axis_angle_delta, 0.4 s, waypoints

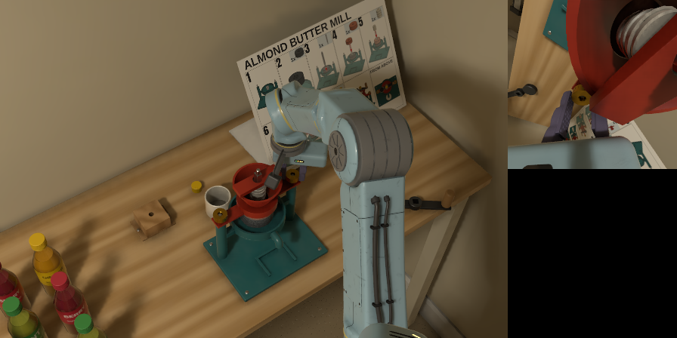R 531 -174 968, -1 0 -100, 66 75 0, 27. Base. Camera -136 358 2062, 51 -35 -79, -55 -83 1

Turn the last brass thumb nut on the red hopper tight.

position: 0.0 0.0 0.0; rotation: 0.00 0.00 1.00 3.1; gripper: 3.7
base: 0.0 0.0 0.0
